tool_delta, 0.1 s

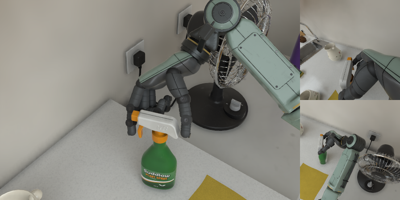R 16 502 437, -3 67 -74, -94 24 25, 65, tips 19 -1 148, 20 113 150, 8 52 88, -13 48 79. Camera 1597, 0 69 72, 100 0 0

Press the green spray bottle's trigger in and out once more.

R500500500500500500495t500506500i500495500m500500501r500500501
